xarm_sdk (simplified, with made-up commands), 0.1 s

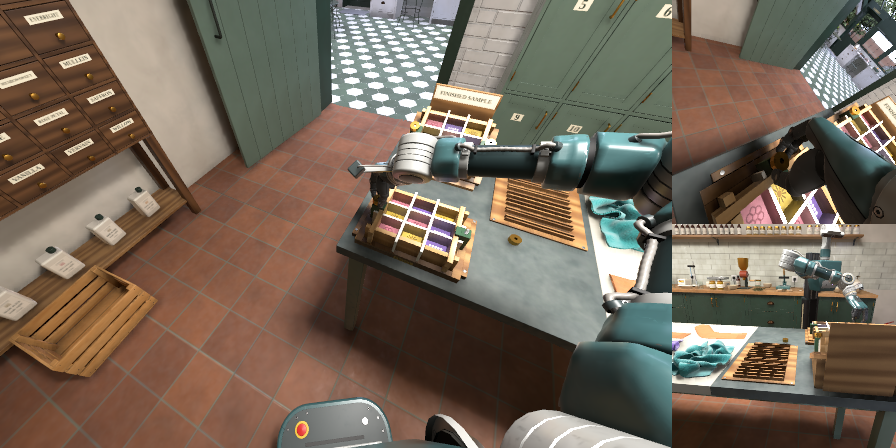R 577 -171 91, -1 0 -100, 100 2 -1, 22, tips 15 28 124, 23 65 125, 6 65 126, -10 43 56, -22 42 51. Base. Camera 129 -12 555, 62 -6 -78, -10 -99 0
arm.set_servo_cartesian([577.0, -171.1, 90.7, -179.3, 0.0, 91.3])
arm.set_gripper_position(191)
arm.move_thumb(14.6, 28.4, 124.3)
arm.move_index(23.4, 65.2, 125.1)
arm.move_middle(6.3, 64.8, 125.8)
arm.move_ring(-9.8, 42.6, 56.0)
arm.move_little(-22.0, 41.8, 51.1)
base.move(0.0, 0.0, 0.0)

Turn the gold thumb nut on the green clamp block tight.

arm.set_servo_cartesian([577.2, -170.9, 89.1, -179.2, 0.5, 67.8])
arm.set_gripper_position(59)
arm.move_thumb(16.6, 45.3, 119.3)
arm.move_index(22.3, 57.7, 123.1)
arm.move_middle(6.0, 55.3, 122.4)
arm.move_ring(-9.9, 42.7, 55.7)
arm.move_little(-21.6, 41.9, 51.1)
